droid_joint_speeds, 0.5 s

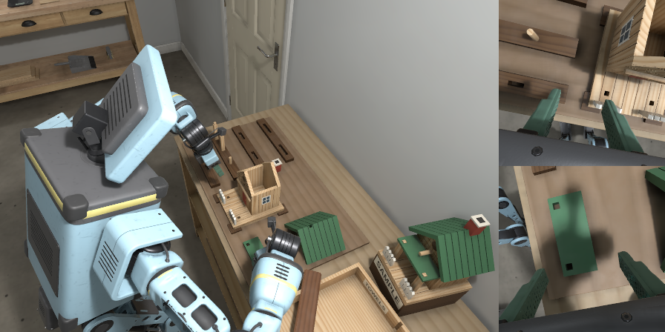R joints 81 92 -66 125 -80 67 -44, 365 -375 935, 10 33 -94, 96 -28 1, 90. L joints 121 18 -95 112 -103 81 79, 454 3 988, 30 -9 -95, -28 -96 0, 54. Torso joints 435. Base. Camera -25 -730 1923, 45 52 -73, 75 -66 0

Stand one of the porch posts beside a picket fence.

[-0.01, 0.00, -0.01, 0.00, -0.01, -0.01, 0.00, 0.18, 0.00, 0.46, -0.01, -0.19, 0.05, -0.14, -0.64, 0.59, 0.002, 0.000, 0.000, 0.000]
